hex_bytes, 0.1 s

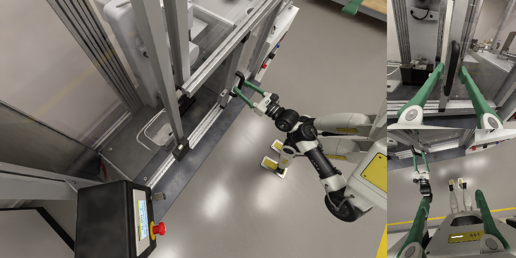R 460 328 533, 2 100 -2, 60 0 80, 124. L 208 687 488, -71 3 71, 71 -1 71, 40. Camera 1661, -1 93 38, 100 1 0

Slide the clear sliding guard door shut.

800800800800800800000800800800800800800E65
